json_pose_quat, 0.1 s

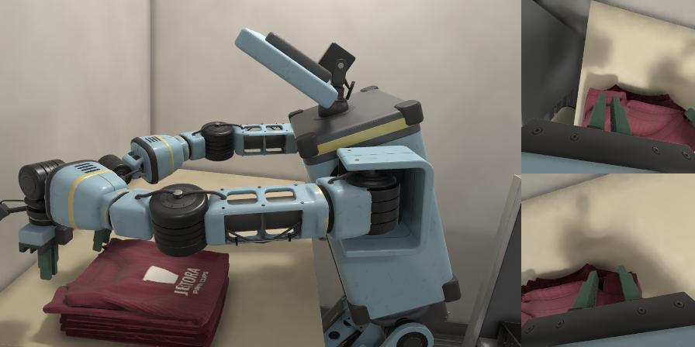R 660 -15 84, 19 -1 -98, -6 -100 0, 34. L 682 199 129, 6 0 -100, -5 -100 0, 10. Base. Camera 261 904 617, -1 -95 -31, -100 -2 9
{"right": {"position": [0.660, -0.015, 0.084], "rotation": [0.002, 0.995, -0.030, 0.098], "gripper": 0.034}, "left": {"position": [0.682, 0.199, 0.129], "rotation": [0.000, -0.999, 0.027, -0.028], "gripper": 0.010}, "base": [0.000, 0.000, 0.000]}

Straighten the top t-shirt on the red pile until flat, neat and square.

{"right": {"position": [0.660, -0.015, 0.080]}, "left": {"position": [0.681, 0.200, 0.129]}}
